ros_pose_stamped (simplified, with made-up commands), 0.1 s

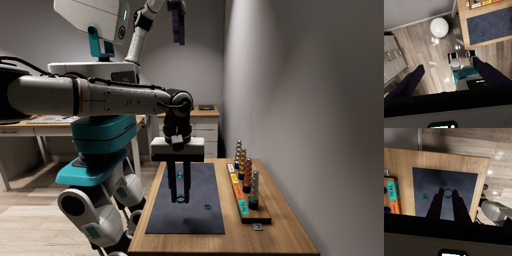R 419 -329 75, 0 0 -100, -100 -4 0, 23. L 339 180 515, 0 0 -100, 0 -100 0, 128. Base. Camera 511 -769 420, -12 94 -31, 99 12 -2
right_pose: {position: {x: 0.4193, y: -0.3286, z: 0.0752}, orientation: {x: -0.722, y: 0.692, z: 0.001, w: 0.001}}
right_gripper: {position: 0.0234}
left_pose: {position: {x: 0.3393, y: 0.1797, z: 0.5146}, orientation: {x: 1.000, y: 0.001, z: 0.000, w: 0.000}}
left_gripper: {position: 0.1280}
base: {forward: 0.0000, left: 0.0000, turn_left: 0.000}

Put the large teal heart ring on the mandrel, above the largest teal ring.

right_pose: {position: {x: 0.4601, y: -0.3192, z: 0.1102}, orientation: {x: -0.841, y: 0.541, z: 0.001, w: 0.001}}
right_gripper: {position: 0.0004}
left_pose: {position: {x: 0.3398, y: 0.1801, z: 0.5143}, orientation: {x: 1.000, y: 0.001, z: 0.000, w: 0.001}}
base: {forward: -0.0001, left: 0.0001, turn_left: 0.000}
